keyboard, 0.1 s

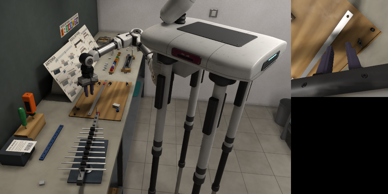R -308 794 1282, -1 100 -1, -71 -1 -70, 26. Base. Camera 917, 2 53 85, 100 -4 0

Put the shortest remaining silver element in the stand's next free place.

> a2 f3 w23 e4
